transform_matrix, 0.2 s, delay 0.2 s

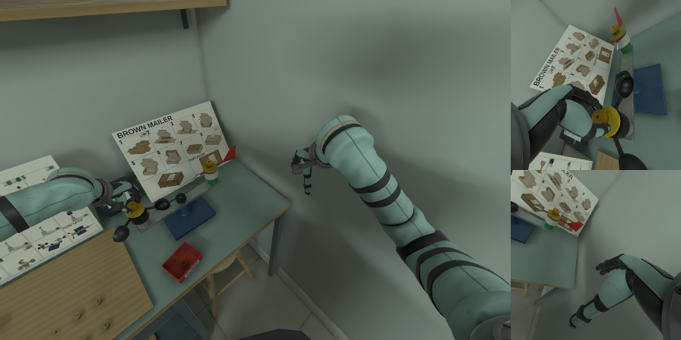R 452 -215 302, -1 0 -100, 100 -2 -1, 81, tips 13 -10 103, 18 89 104, 3 90 105. L 542 263 184, -2 0 -100, -97 24 2, 26, tips 14 -21 104, 20 -59 105, 5 -59 105. Base. Camera 100 -16 685, 71 -15 -68, -20 -98 1
right matrix: 0.024 1.000 -0.005 0.452 1.000 -0.024 0.004 -0.215 0.004 -0.005 -1.000 0.302; gripper: 0.081; thumb: 0.013 -0.010 0.103; index: 0.018 0.089 0.104; middle: 0.003 0.090 0.105
left matrix: -0.235 -0.972 -0.021 0.542 -0.972 0.235 0.004 0.263 0.001 0.021 -1.000 0.184; gripper: 0.026; thumb: 0.014 -0.021 0.104; index: 0.020 -0.059 0.105; middle: 0.005 -0.059 0.105
base: 0.000 0.000 0.000

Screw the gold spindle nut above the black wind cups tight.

right matrix: 0.024 1.000 -0.005 0.452 1.000 -0.024 0.004 -0.215 0.004 -0.006 -1.000 0.302
left matrix: 0.595 -0.803 -0.006 0.544 -0.803 -0.596 0.002 0.263 -0.006 0.004 -1.000 0.184; thumb: 0.013 -0.020 0.104; index: 0.020 -0.058 0.105; middle: 0.005 -0.058 0.105
